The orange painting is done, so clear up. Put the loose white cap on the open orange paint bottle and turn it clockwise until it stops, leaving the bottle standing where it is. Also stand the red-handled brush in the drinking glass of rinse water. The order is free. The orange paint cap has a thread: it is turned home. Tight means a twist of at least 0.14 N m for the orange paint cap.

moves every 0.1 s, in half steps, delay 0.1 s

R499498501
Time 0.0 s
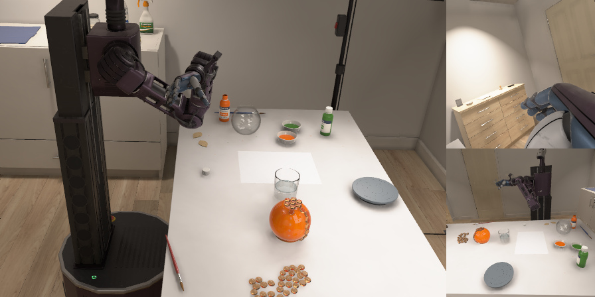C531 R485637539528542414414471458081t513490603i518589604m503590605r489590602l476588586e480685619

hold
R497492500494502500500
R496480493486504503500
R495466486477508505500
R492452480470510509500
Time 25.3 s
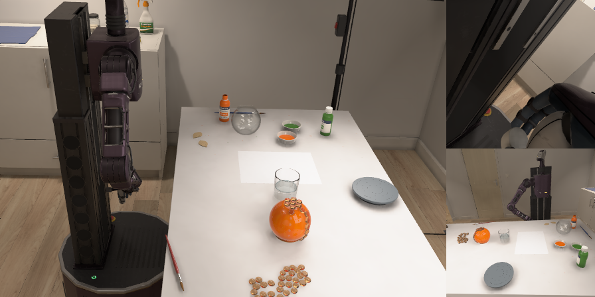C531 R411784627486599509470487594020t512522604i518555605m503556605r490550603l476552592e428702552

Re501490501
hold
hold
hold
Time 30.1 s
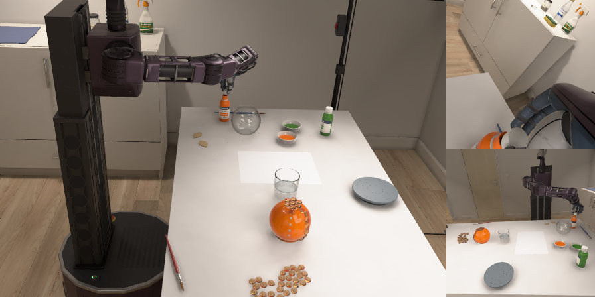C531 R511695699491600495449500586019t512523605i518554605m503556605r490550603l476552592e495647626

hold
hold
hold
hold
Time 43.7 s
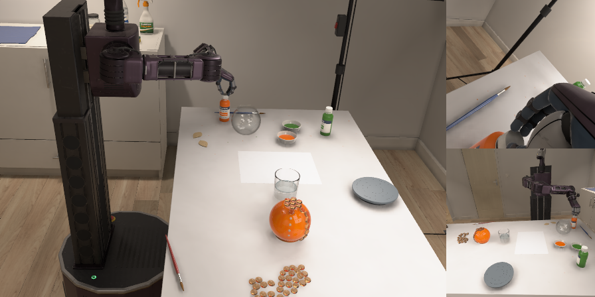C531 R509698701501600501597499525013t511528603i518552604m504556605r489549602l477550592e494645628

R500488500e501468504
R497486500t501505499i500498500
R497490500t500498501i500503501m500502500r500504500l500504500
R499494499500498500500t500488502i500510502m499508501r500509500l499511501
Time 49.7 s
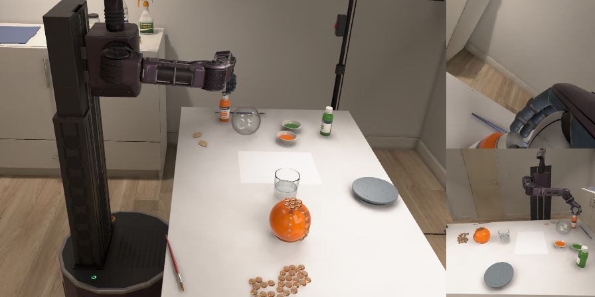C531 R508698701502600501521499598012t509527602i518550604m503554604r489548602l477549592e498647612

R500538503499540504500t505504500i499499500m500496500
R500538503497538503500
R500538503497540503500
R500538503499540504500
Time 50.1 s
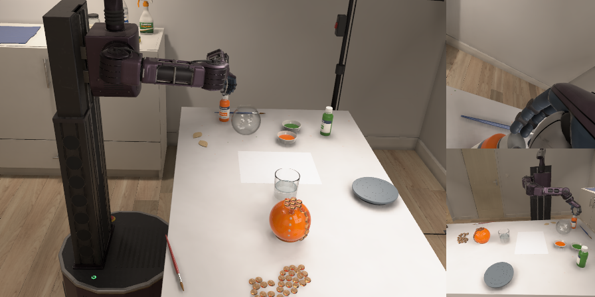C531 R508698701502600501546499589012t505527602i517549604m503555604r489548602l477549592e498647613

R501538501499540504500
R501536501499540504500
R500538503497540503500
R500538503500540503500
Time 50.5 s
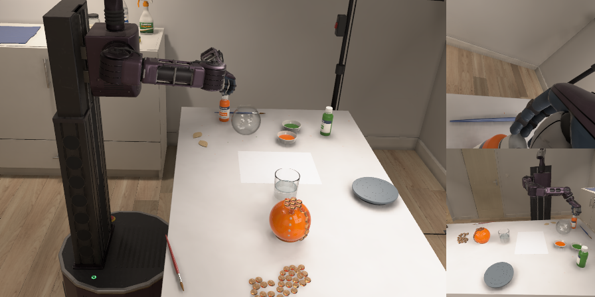C531 R508698702501600500568499573011t502527601i517548603m503555604r489548602l477549592e497649616

R500536503500540503500
R501536501499540504500
R503538503499538504500
R501538501500526503500
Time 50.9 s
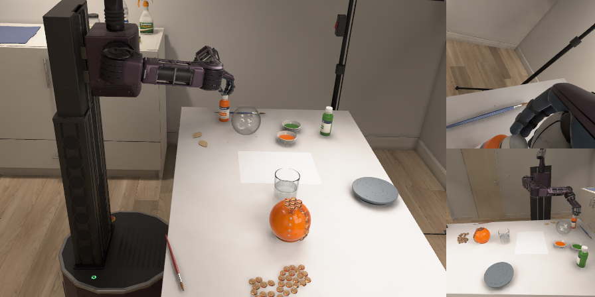C531 R508698702501600500585499553011t501527601i517548603m503555604r489548602l477549592e496650622

hold
hold
Rt513504502r500498499
R501536501500504503500t513505501
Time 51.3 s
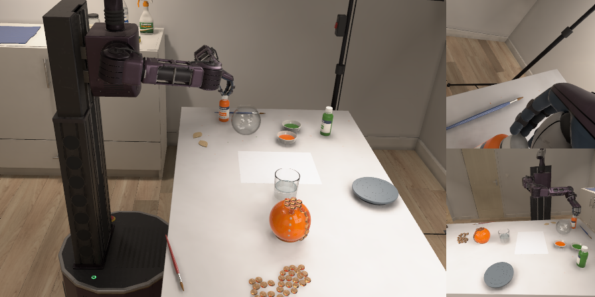C531 R508699702502600500588499547011t500528601i517548603m503556606r489549603l477549592e495651624

R503536500500512503500t513507501i500499501m500494499
R504536501501520504500
R503536503503524503500t513509500i500498499m500493498
R503538503501524501500
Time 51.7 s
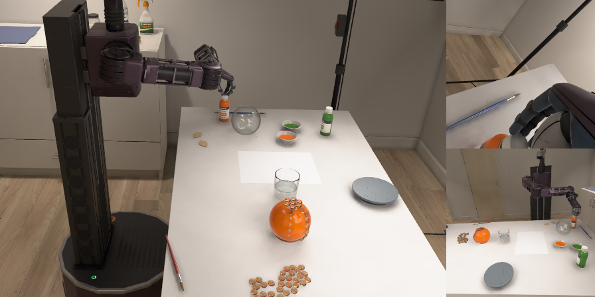C531 R509699702501600500592499539011t499528601i517547604m503556606r489548602l477549592e494651625

R501536501501518501500t514511499i500498499m500492497
R501536501
Rt515512498i500497499m501491497r501497499
hold
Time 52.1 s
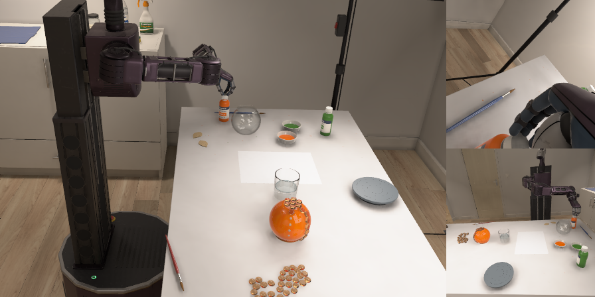C531 R509699702501600500595499530009t498529600i517546603m503556606r489549602l477549592e494648628

R503536500500498503500e501502496
R503532500500484503500e506500486
R503528500500470503500
R503524497503462503500
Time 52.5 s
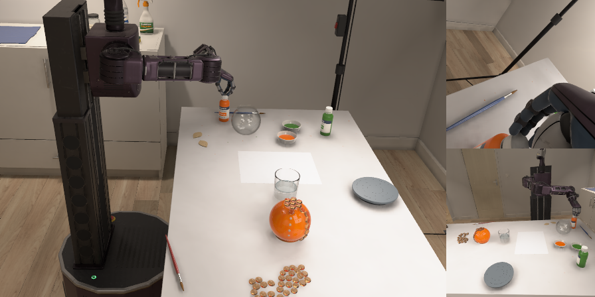C531 R509699702501600499593500537010t499529600i518547603m504557606r489549602l477549592e494646628

R503520497503458503500e509530458
R504518499501458501500
R504514499501460501500t511514498e505528468
R503506500501474501500
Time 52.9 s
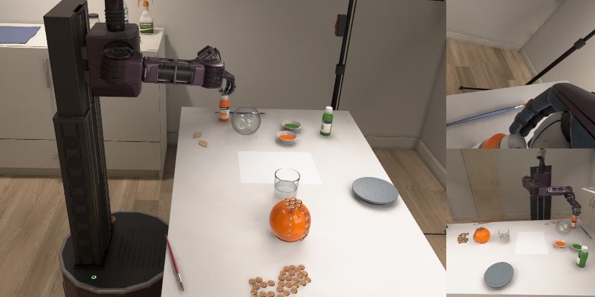C531 R509698702500600499579500561012t504527602i518548604m504555605r490546601l477549592e496648621

R503500500
R501494501
R499492501t507515495
R499490501t505508497i499499499m500498499r500504501l499504501
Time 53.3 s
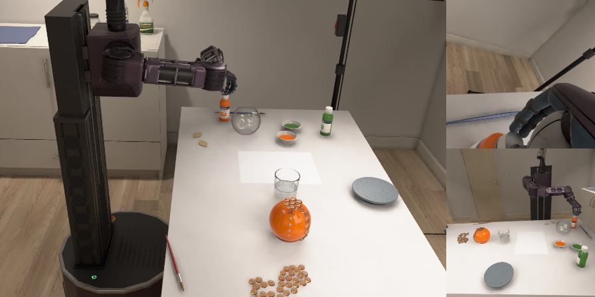C531 R509697702499600500574501568012t509528603i518550604m504554605r490546601l477549592e497649618

Rt504496500i500508501m499505500r500509501l499512501
Rt503487501i500514501m500510500r500518501l500514500
Rt501484502i500513501m500510500
Rt500489501l501508499
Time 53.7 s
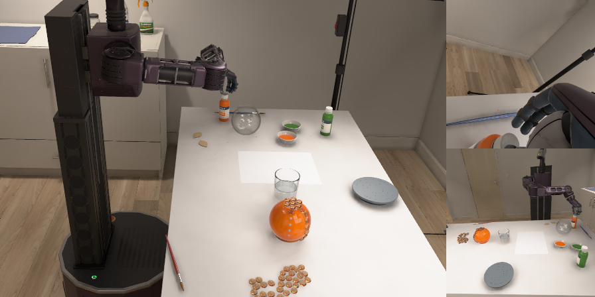C531 R509696702499600500574500568027t513521604i518560605m503561605r490559603l476561592e497648618

hold
hold
R497500500
hold
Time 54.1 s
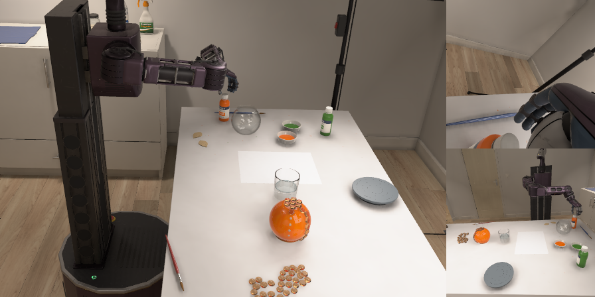C531 R509696702500600500574500568039t513514604i518565606m504565605r490565603l477567592e497648618

R497500500501498499500
R499502499507490493500
R497504494516480487500
R496506490521474485500
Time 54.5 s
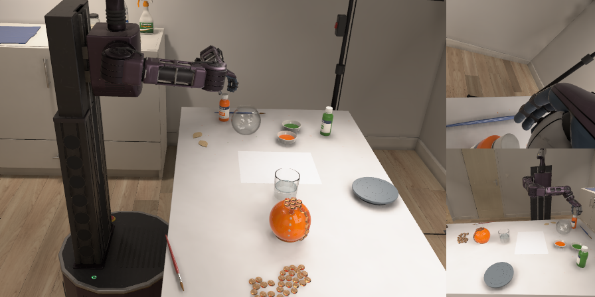C531 R509696702503600503571496571039t513514604i518565606m504565605r490565603l477567592e497649616

R495506489524470485500
R496508490524472485500
R497510491523472483500
R496510493520474486500
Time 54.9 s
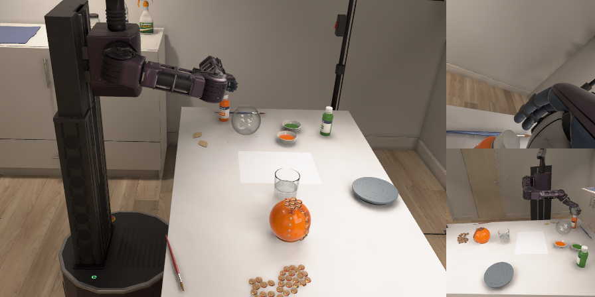C531 R509698700511597521554476581039t513514604i518565606m504565605r490565603l477567592e498654606

R496510493517478489500
R496508496510488493500
R499504499506496497500
hold
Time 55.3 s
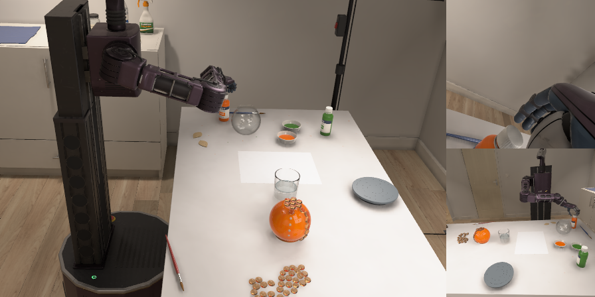C531 R509699699515594532541465584039t513514604i518565606m504565605r490565603l477567592e497659598

R499500501500500500500
hold
R496500504499500499500
R496502507
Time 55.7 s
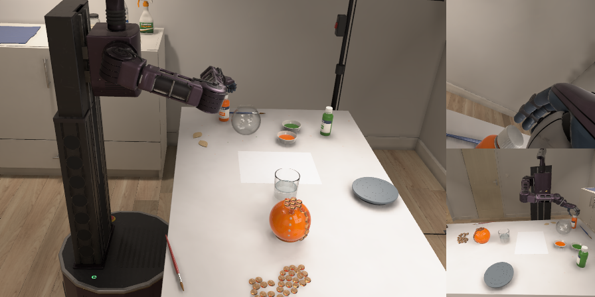C531 R509699699515593532541464584039t513514604i518565606m504565605r490565603l477567592e496660598

R496502507499498499500
hold
hold
hold
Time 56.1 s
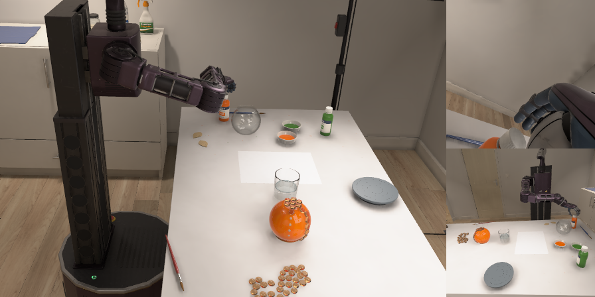C531 R508699700515594532540465585039t513514604i518565606m504565605r490565603l477567592e496660599

R499500499
R497500497t500506500i500494500m500495500r500494499l500494500
hold
Rt500506500i500494500m500495500r500495500l500495500
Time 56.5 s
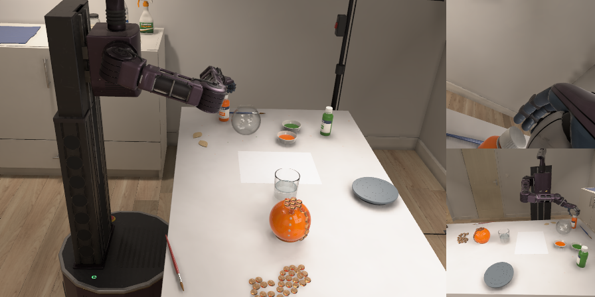C531 R508700699515594532540465584033t513516605i518562606m504563605r490562602l477564592e496660599

Rt500505500i500494500m500495500r500496500l500495500
Rt500504500i500494500m500495500r500496500l500495500
Rt500504500i500499500m500501500r500495500l500495500
Rt500500499i500499500m499500500r500494500l500494500
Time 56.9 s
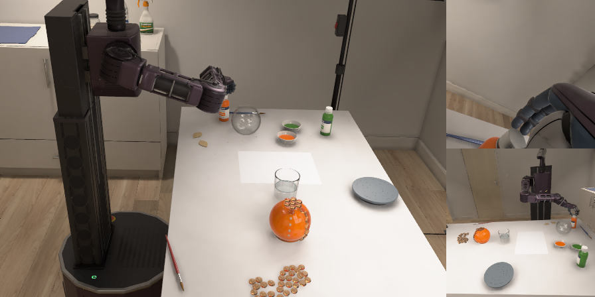C531 R508699699515594532540465584023t513521605i518556606m504557605r490556602l477558592e496660598

Rt500509498i500493498m500497499
Rt501518494i499487496m500494498
Rt502524491i499485495m500492498
hold
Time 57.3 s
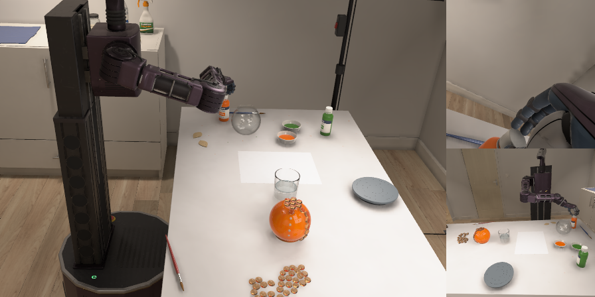C531 R508699699515594532540465584019t513525604i518555605m503557605r490551602l477553592e496660598

Rt502518494r500499500l500499500
Rt502511497i500490497m501494498
Rt501507498i500494498m501496499
Rt501509497i500494498
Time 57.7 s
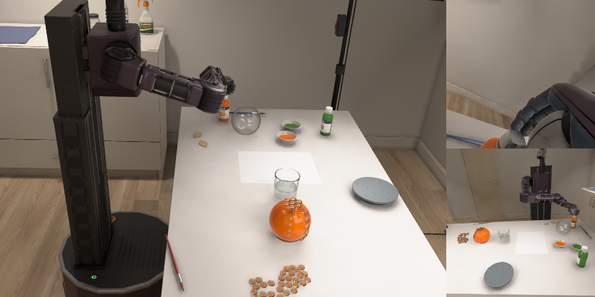C531 R508699699515593532540464584017t513526604i518554605m503557605r490550602l477552592e496660598

R499504501t501512496i499492498m500496499r500498500l500498500
R497512500
R497522497t501514496i499491498m500495499l500499500
R496532496t502515495i500490498
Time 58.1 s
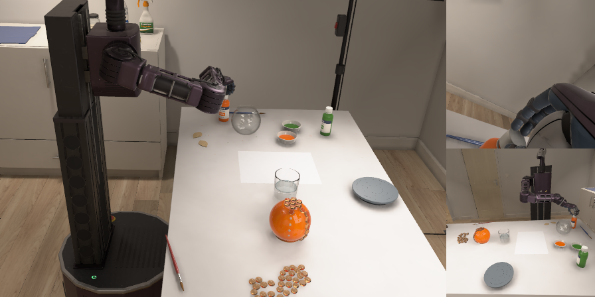C531 R508699699516593533540464584017t513526604i517554605m503557605r490549602l477550592e496660598

R499538496t502516495i500489497m501493499
R500540497
R499542499494504503500t502516494i499486496m501491498
R497542500493518504500t502516494i499485496
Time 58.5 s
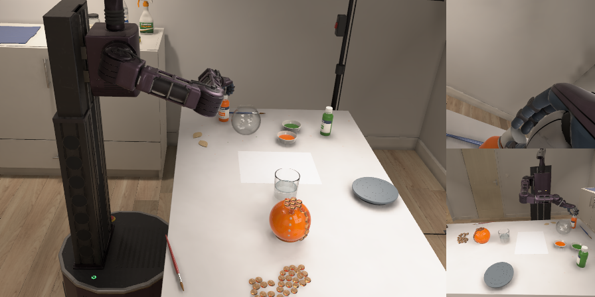C531 R507700698517592535539461583016t513529603i518556605m503560605r490548602l477550592e496662597

R497540503493532507500t502517493m500489498
R497540506493538507500t503517493i500483495
R497540506491540506500t504518492
R499540504491542506500
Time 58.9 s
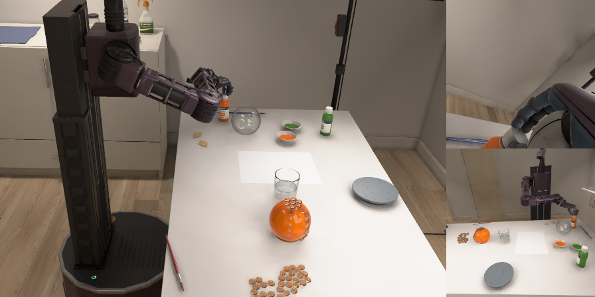C531 R507700699524592532555460574015t511530603i518556605m503561605r490549602l477550592e493669600

R500540506493540507500
R501540504493528507500
hold
hold
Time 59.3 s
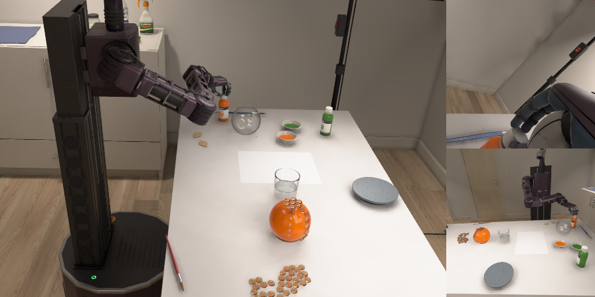C531 R506700700530592527569460560015t510531602i519556605m503561605r490549602l477550592e490675607

hold
R504540499
R503540497491504508500
R503540497491512508500
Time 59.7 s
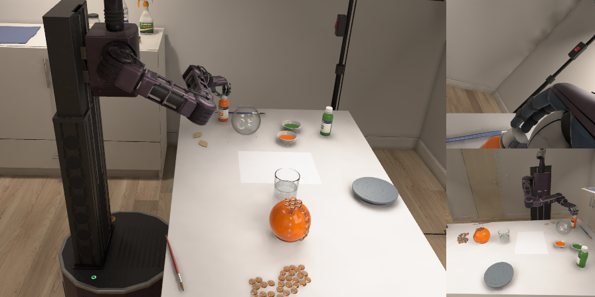C531 R506700700530592526569460560015t510531602i519556605m503561605r490549602l477550592e490675607

R503542500493524507500
R503542500493528507500
hold
R504540499493508510500t504510497i498487497m500488498
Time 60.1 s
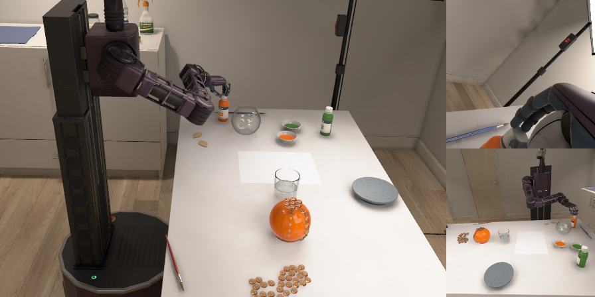C531 R506700700534591522577460550014t510532602i519556605m504562606r490550603l477550592e488677611

Rt503504499i498490498m500490499
Rt503499501i498493499m500491499
hold
Rt502502500i499491499
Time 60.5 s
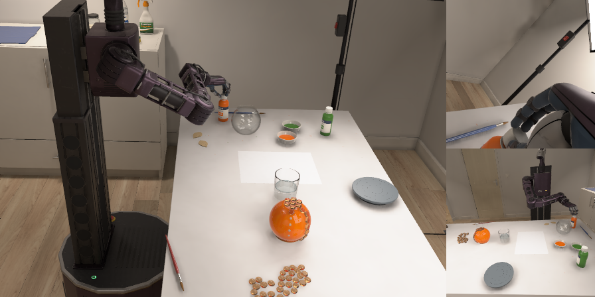C531 R506700700533592522577460549016t512530603i518556605m504562605r490550603l477550592e487677612

R504536496493500507500t501504499i499491498
R504528496493494507500t501505498i499490498m500490499
R507520496493488507500t501505498
R507516496493482507500t501506497i499489497m500490498
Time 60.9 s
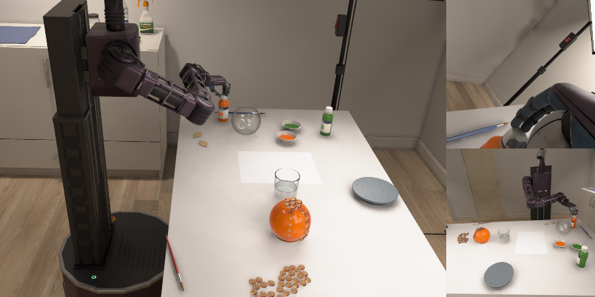C531 R506700700532592522576461552015t513531603i518556606m504561606r490550603l477550592e488677612

R506514497494476506500t501508497i499489497m500490498r500499500
R504512496494470506500t500509497i499489497
R504512493496464504500t500510496i499488497
R504512493497462503500t499512496m501491498
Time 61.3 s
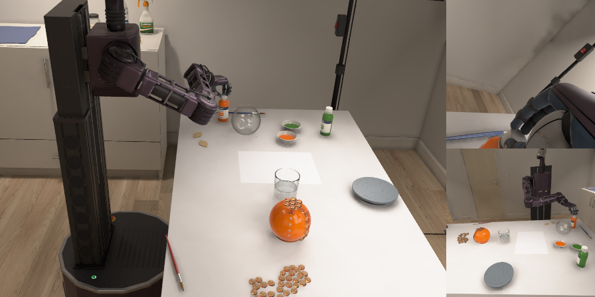C531 R506699699527593526565463566014t515530603i518554605m503559606r490548602l477550592e490674606

R504510496497460503500t499513495i499488497
R506510497497458503500t499515494i499487496m501491497
R504510499497458503500
R504510496497458503500t499517493i499486495m501490497r500499500l500499500
